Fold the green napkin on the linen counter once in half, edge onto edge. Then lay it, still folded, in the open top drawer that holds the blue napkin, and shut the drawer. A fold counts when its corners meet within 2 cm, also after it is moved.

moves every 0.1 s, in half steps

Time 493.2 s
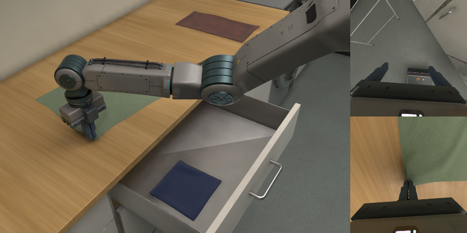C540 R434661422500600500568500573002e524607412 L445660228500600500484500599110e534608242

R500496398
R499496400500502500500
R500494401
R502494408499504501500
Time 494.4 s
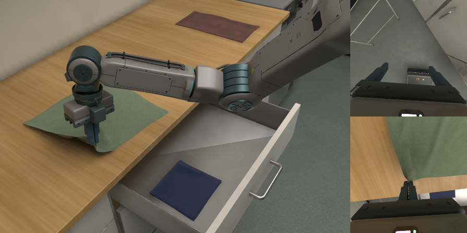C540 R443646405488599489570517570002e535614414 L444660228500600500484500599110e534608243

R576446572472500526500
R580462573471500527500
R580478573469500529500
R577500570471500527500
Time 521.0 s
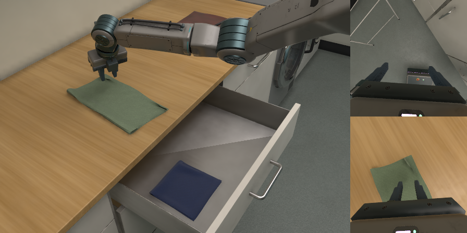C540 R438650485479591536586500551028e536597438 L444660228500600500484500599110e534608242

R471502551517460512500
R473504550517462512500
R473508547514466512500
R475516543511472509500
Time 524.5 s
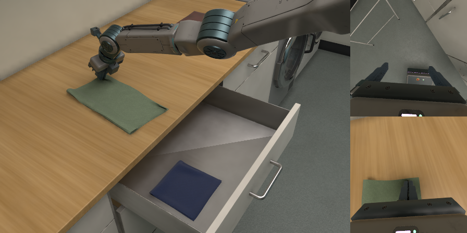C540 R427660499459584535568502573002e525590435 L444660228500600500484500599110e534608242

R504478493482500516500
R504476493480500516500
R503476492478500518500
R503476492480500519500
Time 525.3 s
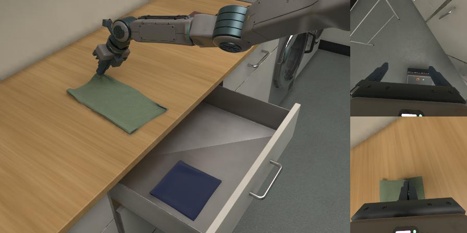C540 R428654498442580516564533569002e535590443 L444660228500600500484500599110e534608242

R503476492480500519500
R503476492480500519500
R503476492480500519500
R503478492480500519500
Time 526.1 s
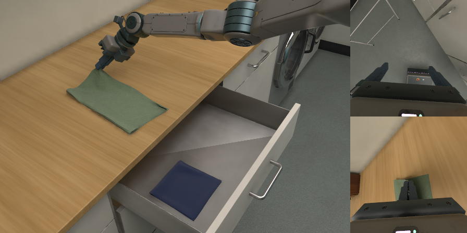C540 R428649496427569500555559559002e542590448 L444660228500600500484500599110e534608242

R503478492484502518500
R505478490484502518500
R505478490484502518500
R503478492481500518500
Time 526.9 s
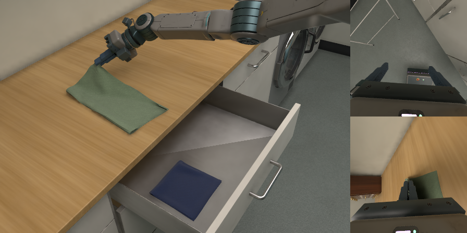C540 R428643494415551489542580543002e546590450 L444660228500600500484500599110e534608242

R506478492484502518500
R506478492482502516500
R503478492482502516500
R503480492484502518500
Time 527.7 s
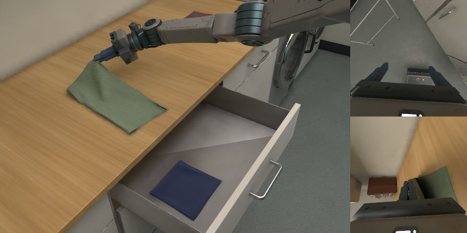C540 R428638492407533483528592527002e549591450 L444660228500600500484500599110e534608242

hold
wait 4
R503494494
hold
hold
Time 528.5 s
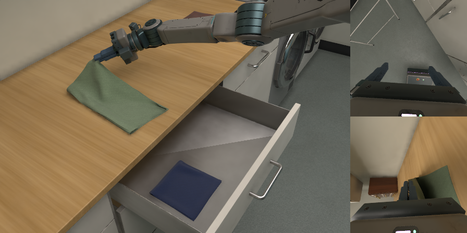C540 R428638492407532483527592527002e549591450 L444660228500600500484500599110e534608242

hold
hold
R507506507504502496500
R509516519510506493500
R510526529515508489500
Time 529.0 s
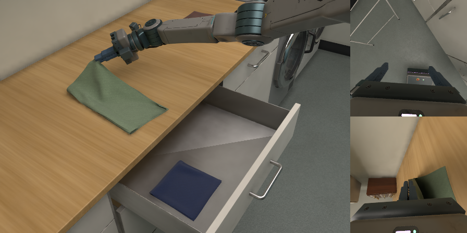C540 R429639493407534485529591528002e549591450 L444660228500600500484500599110e534608242

R512532533517510489500
R513536537519510488500
R513536537520512487500
R512530533516510488500
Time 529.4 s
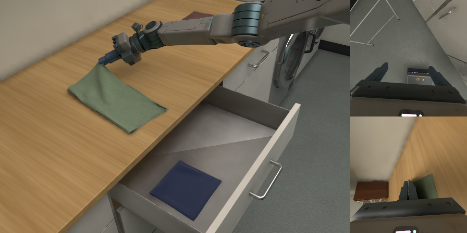C540 R430646500409542494537586536002e546591449 L444660228500600500484500599110e534608242

R510524526513508491500
R508514514509506495500
hold
hold
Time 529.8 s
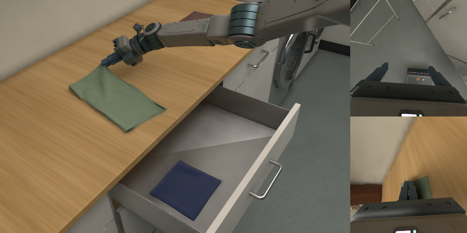C540 R431650503411546500542582539002e544591448 L444660228500600500484500599110e534608242

R504496499501500499500
hold
hold
hold
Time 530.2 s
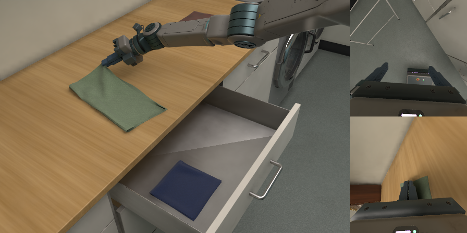C540 R431650503411546500543581540002e544591448 L444660228500600500484500599110e534608242

R504500499504502496500
R504506502507502493500
R506512503513502491500
R504514502513502491500
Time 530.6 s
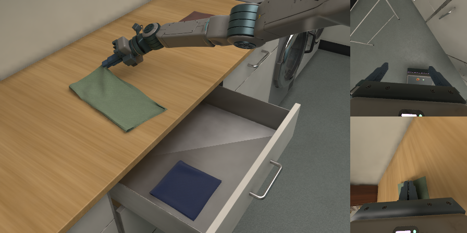C540 R431652504413550503546578543002e544591447 L445660228500600500484500599110e534608242

R504516502513504488500
R504516502513504488500
R506514503513504488500
R506514503513502488500
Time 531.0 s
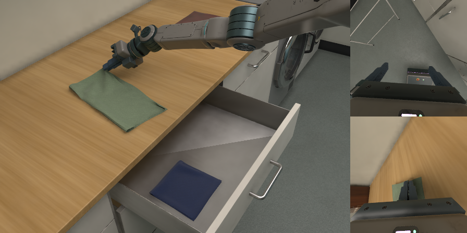C540 R431655505417555509552571548002e543592446 L444660228500600500484500599110e534608242

R506514503515502489500
R504512504513502491514
hold
R503500500504502496500
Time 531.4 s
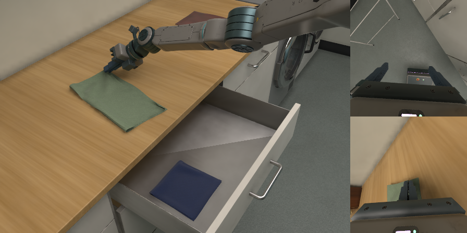C540 R431658506420558513556565551006e542593445 L444660228500600500484500599110e534608242

hold
hold
hold
hold
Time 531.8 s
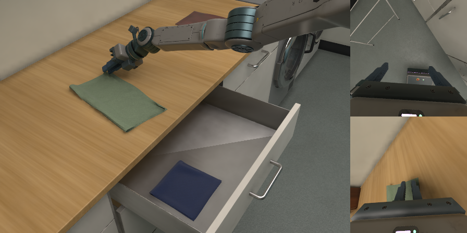C540 R431658506420559514557564551016e542593445 L444660228500600500484500599110e534608242

hold
R506494497
R520486498
R537474496
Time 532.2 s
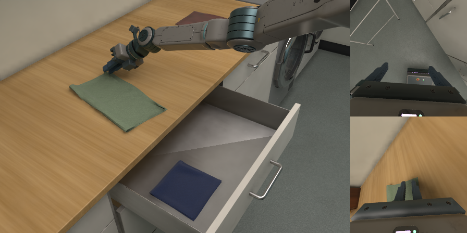C540 R433657506421559514557564551016e544593446 L444661228500600500484500599110e534608242

R547460486502502496500
R549450473500504492503
R542448458500508486500
R536454445498514480506
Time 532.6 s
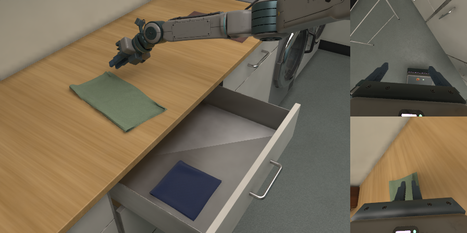C540 R440650502425563517562560550016e560591455 L445660228500600500484500599110e534608242

R529468434497520476500
R528480433495526472505
R526488434494532470500
R526490437494534470504
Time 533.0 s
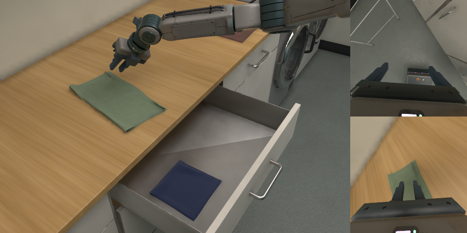C540 R444647491439575525578550538029e565588458 L444660228500600500484500599110e534608242

R525492439491534470500
R525490439488534470503
R525490439485534473500
R523492437484534474503
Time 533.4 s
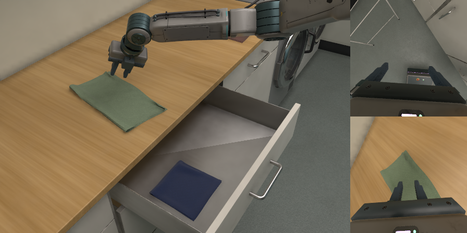C540 R448646482456585529590539521032e562591455 L444660228500600500484500599110e534608242

R523492440482534475500
R523494440480534475504
R523492440480534475500
R522494438479534478503
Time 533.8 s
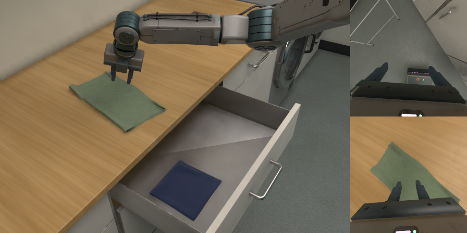C540 R452646471477594526597525496042e556595450 L444660228500600500484500599110e534608242

R522494441478534479500
R522494441475534482503
R522492444474534484500
R522494444475534485500
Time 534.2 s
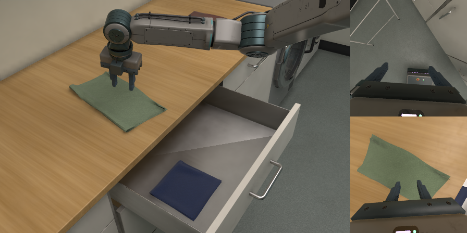C540 R455645461491598515596513474045e551597446 L444660228500600500484500599110e534608242

R522494447476534487500
R519494450476534489504
R516494458479528492500
R514496468483520494500
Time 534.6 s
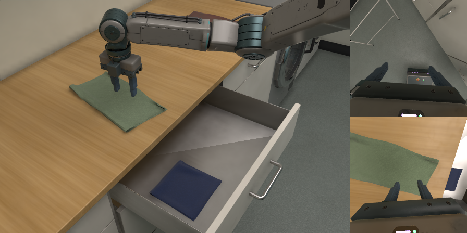C540 R457645453499600503590503456049e548598445 L444660228500600500484500599110e534608242

R511496479490512495500
R506496489496506498500
hold
hold
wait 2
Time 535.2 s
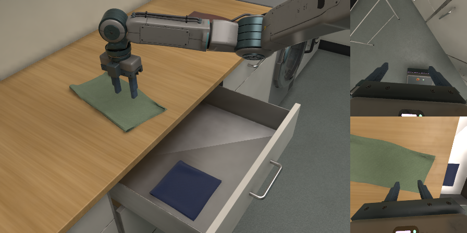C540 R458645452500600500588500452049e548598444 L444660228500600500484500599110e534608242

hold
R504498502
hold
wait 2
R510508496500508500500
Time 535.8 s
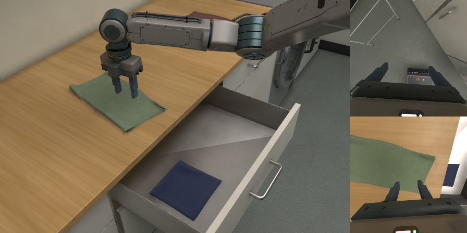C540 R458645452500600500588500452049e548598445 L444660228500600500484500599110e534608242

R517518492500514500500
R524530488500522500500
R527536488500524500500
R530540488500526500500
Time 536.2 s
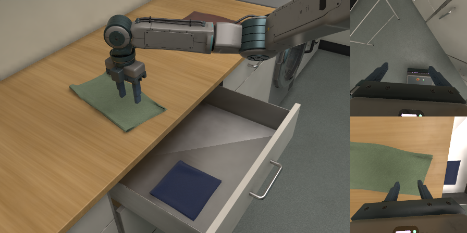C540 R461650451500600500582500443049e552599445 L444660228500600500484500599110e534608242

R532540487499526501500
R532538487499526501500
R529536487500526500500
R522532491500520500500
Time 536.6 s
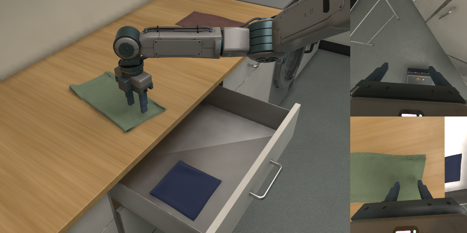C540 R466657449500600500573500432049e557601445 L444660228500600500484500599110e534608242

R516530493500514500500
R509526495
R506522497
R504514499
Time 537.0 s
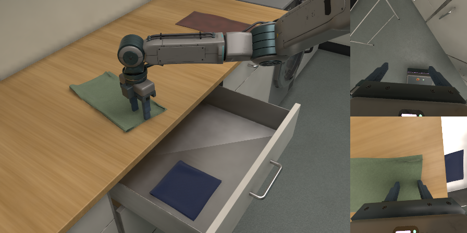C540 R468662448500600500569500427049e558603444 L444660228500600500484500599110e534608242

hold
R503506500500500500490
hold
hold
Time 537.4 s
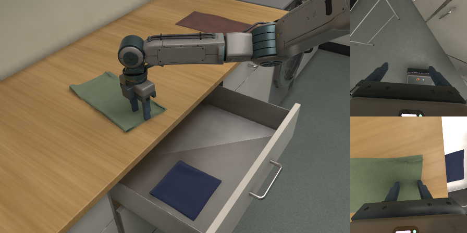C540 R468662448500600500569500427043e558603444 L445660228500600500484500599110e534608242

hold
hold
hold
R503506500500500500490
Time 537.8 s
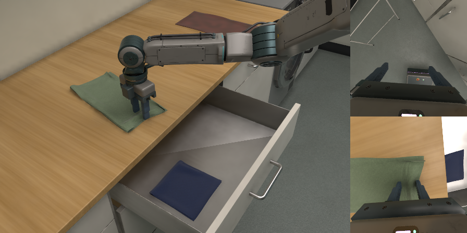C540 R468662448500600500569500427039e558604444 L445660228500600500484500599110e534608242

hold
hold
hold
R503506500501500501490
hold
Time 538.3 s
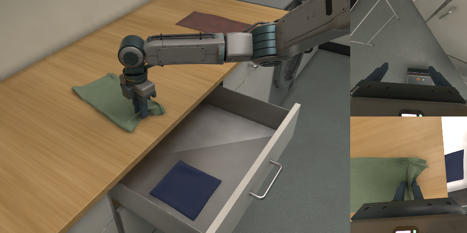C540 R468662448500600500569500427020e558603444 L445660228500600500484500599110e534608242

hold
hold
R503506500501500499490
hold
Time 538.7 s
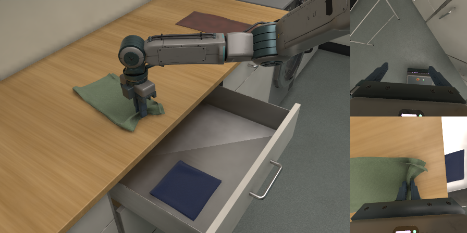C540 R468662448500600500569500427009e558604444 L445660228500600500484500599110e534608242

hold
R501506501500500500500
R501506501500500500495
hold
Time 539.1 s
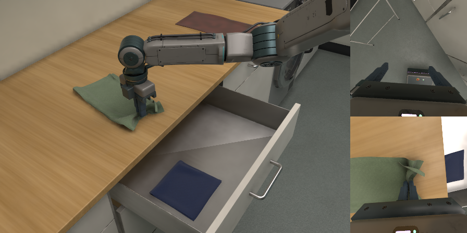C540 R468662448500600500569500427003e558604444 L445660228500600500484500599110e534608242

hold
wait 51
R501494499500498500500
R501474501501492501500
R500448503501486501500
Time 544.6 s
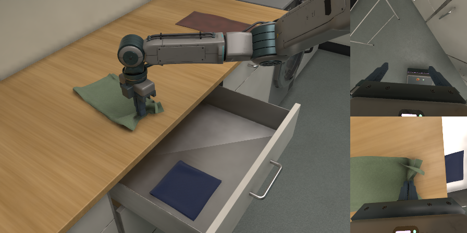C540 R467661448500600500570500429003e558603444 L444660228500600500484500599110e534608242

R498424504503482500500
R499410501503480500500
R499406501504480502500
R500408497503478503500
